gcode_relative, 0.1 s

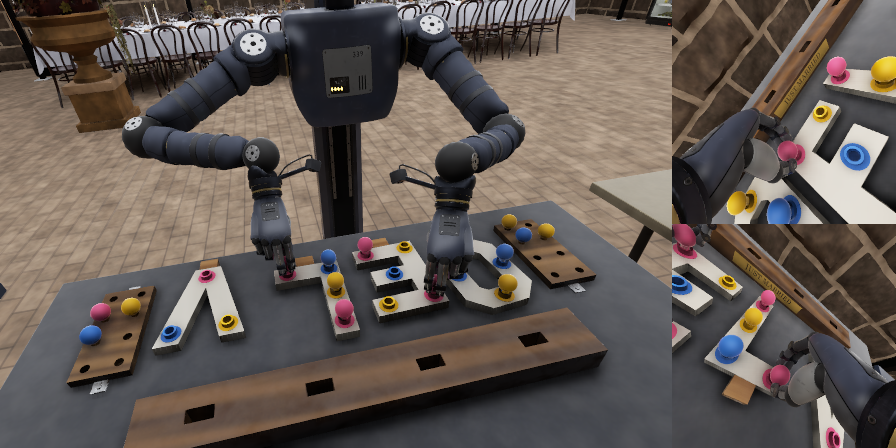R 488 -230 61, 0 0 -100, 100 -1 0, 27, tips 15 25 125, 24 66 126, 6 67 125, -10 43 56, -22 42 51. L 619 42 62, 1 0 -100, -90 44 -1, 26, tips 15 -26 125, 24 -66 126, 5 -66 125, -10 -43 56, -22 -42 51. Base. Camera 1083 -210 553, -81 13 -57, 19 98 -6

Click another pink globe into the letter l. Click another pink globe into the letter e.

T1 G91 G1 X-0.2 Y0.1 Z0.4 A0.0 B0.0 C0.0 S30.1
T1 M100 (thumb) -0.1 -1.2 0.2
T1 M100 (index) -0.2 1.7 0.2
T1 M100 (middle) 0.0 1.2 0.2
T2 G91 G1 X0.1 Y0.5 Z0.6 A0.0 B0.0 C0.0 S29.2
T2 M100 (thumb) -0.1 1.5 0.0
T2 M100 (index) 0.0 -1.6 0.0
T2 M100 (middle) -0.1 -1.5 0.0
